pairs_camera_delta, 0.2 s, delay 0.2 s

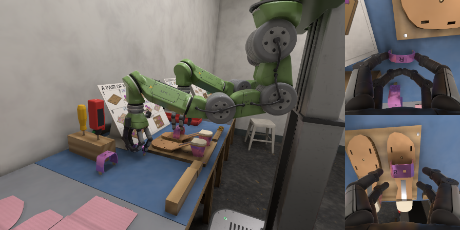R 45 46 831, -3 97 25, 44 -21 87, 84, tips 18 -49 146, 18 51 146, -18 41 146, -18 -41 146. L -143 132 693, -4 97 26, 86 16 -49, 50, tips 18 31 146, 18 -35 146, -18 -5 140, -18 5 140. Base. Camera 347, 4 -97 -26

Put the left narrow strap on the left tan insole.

R: position x=-28 y=-46 z=+69 rotation rx=-0.3 ry=+28.3 rz=+9.8 grip=-10 thumb thumb_x=+0 thumb_y=+3 thumb_z=+0 index index_x=+0 index_y=-5 index_z=+0 middle middle_x=+0 middle_y=+4 middle_z=+0 ring ring_x=+0 ring_y=-4 ring_z=+0 | L: position x=+26 y=-48 z=+29 rotation rx=-0.5 ry=+15.2 rz=+4.1 grip=-16 thumb thumb_x=+0 thumb_y=-36 thumb_z=-15 index index_x=+0 index_y=+52 index_z=-24 middle middle_x=+0 middle_y=+24 middle_z=-15 ring ring_x=+0 ring_y=-24 ring_z=-15 | base forward=+0 left=+0 turn_left=+0.0
